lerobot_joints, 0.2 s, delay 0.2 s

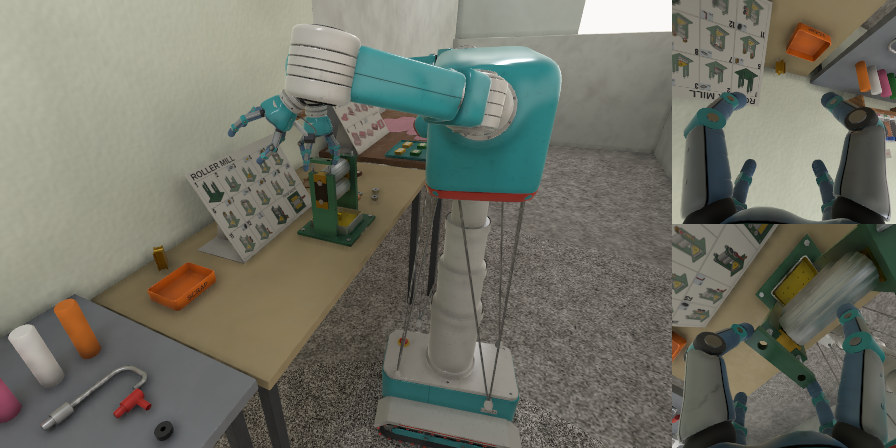R joints 89 16 -68 81 -93 94 93, 431 36 266, 1 0 -100, -98 21 -1, 83, tips 0 -50 123, 75 0 122, 0 47 123, -77 0 121. L joints 97 68 -84 126 -128 80 -130, 523 241 381, 76 13 -63, -56 62 -55, 103, tips 0 59 123, 59 0 123, 0 -58 124, -59 0 123. Torso joints 489. Base. Camera 98 994 619, 26 -83 -49, -96 -26 -6
{"right_j1.pos": 89.2, "right_j2.pos": 16.2, "right_j3.pos": -68.1, "right_j4.pos": 80.6, "right_j5.pos": -93.0, "right_j6.pos": 94.1, "right_j7.pos": 93.4, "right_grip.pos": 66, "right_thumb_x.pos": 0.0, "right_thumb_y.pos": -49.8, "right_thumb_z.pos": 123.0, "right_index_x.pos": 75.3, "right_index_y.pos": 0.0, "right_index_z.pos": 121.6, "right_middle_x.pos": 0.0, "right_middle_y.pos": 46.9, "right_middle_z.pos": 123.0, "right_ring_x.pos": -76.5, "right_ring_y.pos": 0.0, "right_ring_z.pos": 121.5, "left_j1.pos": 97.2, "left_j2.pos": 68.2, "left_j3.pos": -84.4, "left_j4.pos": 125.8, "left_j5.pos": -127.7, "left_j6.pos": 79.8, "left_j7.pos": -129.7, "left_grip.pos": 82, "left_thumb_x.pos": 0.0, "left_thumb_y.pos": 58.7, "left_thumb_z.pos": 123.3, "left_index_x.pos": 58.7, "left_index_y.pos": 0.0, "left_index_z.pos": 123.4, "left_middle_x.pos": 0.0, "left_middle_y.pos": -58.1, "left_middle_z.pos": 123.6, "left_ring_x.pos": -58.7, "left_ring_y.pos": 0.0, "left_ring_z.pos": 123.4, "t1.pos": 489.4, "forward.pos": 0.0, "left.pos": 0.0, "turn_left.pos": 0.0}

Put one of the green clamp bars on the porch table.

{"right_j1.pos": 89.8, "right_j2.pos": 17.9, "right_j3.pos": -67.3, "right_j4.pos": 82.9, "right_j5.pos": -92.0, "right_j6.pos": 95.3, "right_j7.pos": 93.5, "right_grip.pos": 55, "right_thumb_x.pos": 0.0, "right_thumb_y.pos": -41.0, "right_thumb_z.pos": 122.3, "right_index_x.pos": 75.0, "right_index_y.pos": 0.0, "right_index_z.pos": 121.7, "right_middle_x.pos": 0.0, "right_middle_y.pos": 33.2, "right_middle_z.pos": 121.5, "right_ring_x.pos": -76.1, "right_ring_y.pos": 0.0, "right_ring_z.pos": 121.7, "left_j1.pos": 97.3, "left_j2.pos": 68.2, "left_j3.pos": -84.3, "left_j4.pos": 125.9, "left_j5.pos": -127.6, "left_j6.pos": 79.9, "left_j7.pos": -129.7, "left_grip.pos": 82, "left_thumb_x.pos": 0.0, "left_thumb_y.pos": 58.9, "left_thumb_z.pos": 123.3, "left_index_x.pos": 59.1, "left_index_y.pos": 0.0, "left_index_z.pos": 123.6, "left_middle_x.pos": 0.0, "left_middle_y.pos": -58.4, "left_middle_z.pos": 123.5, "left_ring_x.pos": -59.1, "left_ring_y.pos": 0.0, "left_ring_z.pos": 123.6, "t1.pos": 489.4, "forward.pos": 0.0, "left.pos": 0.0, "turn_left.pos": 0.0}
